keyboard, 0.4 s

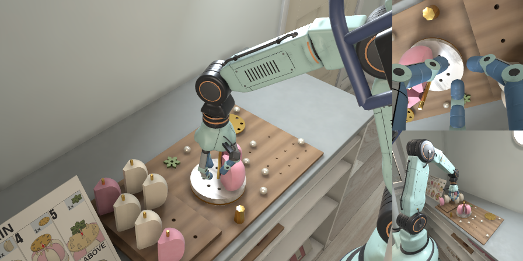R 62 794 786, 2 100 -2, -100 2 7, 26, tips 0 -21 147, 19 10 146, -18 11 146. Base. Camera 970, 1 65 76, 100 -2 0

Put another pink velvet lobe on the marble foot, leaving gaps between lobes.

> a59 r1 s89 i1 q13 j1
